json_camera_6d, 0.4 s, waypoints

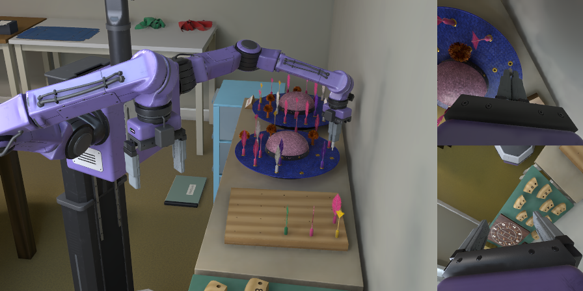R -123 55 1051, 0 89 45, 79 -27 54, 94. L 417 -29 1891, 0 89 45, 61 36 -70, 6. Base. Camera 965, 0 -89 -45
{"right": {"position": [-0.123, 0.055, 1.051], "rotation": [-0.609, -0.361, 0.706, 0.793, -0.275, 0.544], "gripper": 0.094}, "left": {"position": [0.417, -0.029, 1.891], "rotation": [0.792, -0.277, 0.545, 0.611, 0.361, -0.705], "gripper": 0.006}, "base": [0.000, 0.000, 0.000]}

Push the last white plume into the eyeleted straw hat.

{"right": {"position": [-0.123, 0.055, 1.052], "rotation": [-0.612, -0.358, 0.705, 0.791, -0.273, 0.547], "gripper": 0.094}, "left": {"position": [0.417, 0.002, 1.906], "rotation": [0.791, -0.275, 0.546, 0.612, 0.361, -0.704], "gripper": 0.000}, "base": [0.000, 0.000, -0.001]}
